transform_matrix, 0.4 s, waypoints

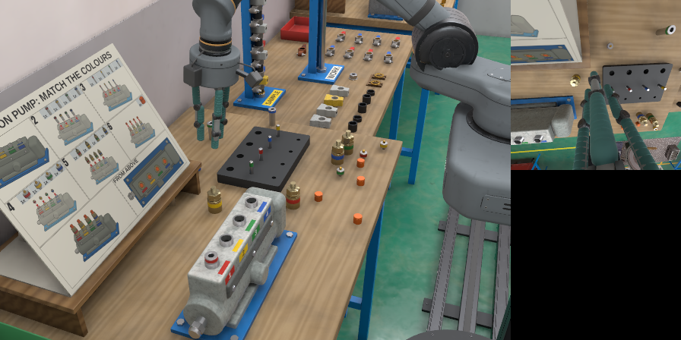R 639 8 905, 11 2 -99, 62 -78 5, 34. Base. Camera 182 950 1512, 30 -78 -56, -94 -34 -3
matrix: 0.777 0.621 0.107 0.639 0.623 -0.782 0.021 0.008 0.097 0.050 -0.994 0.905; gripper: 0.034
base: 0.000 0.000 0.000

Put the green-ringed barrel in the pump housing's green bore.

matrix: 0.770 0.620 0.152 0.699 0.624 -0.781 0.023 -0.127 0.133 0.077 -0.988 0.877
